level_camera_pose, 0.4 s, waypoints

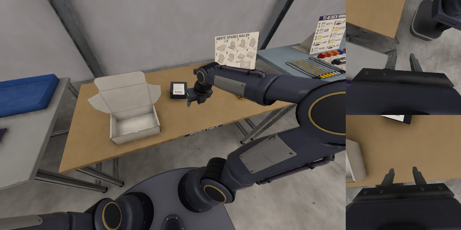R 114 452 433, -8 96 26, 95 0 30, 51. L -576 401 35, 29 94 18, 53 0 -85, 36. Base. Head -18 52. Camera 598, 0 79 62, 100 0 0
R528613358492596526595500530051 L356600259529594518553500415036 B500500500 E500500

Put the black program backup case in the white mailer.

B547400500
